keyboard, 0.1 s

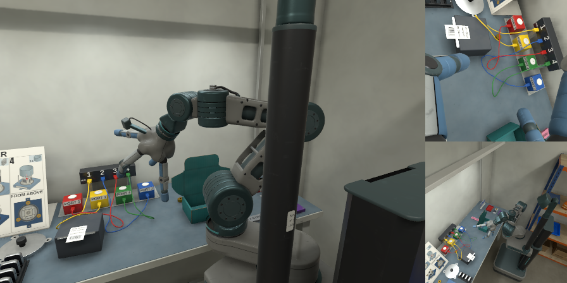R -219 275 686, -59 74 32, 51 4 86, 100, tips 0 -60 157, 124 0 138, 0 59 158, -124 0 138. Base. Camera 543, 0 27 96, 100 0 0

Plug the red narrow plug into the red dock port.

> d2
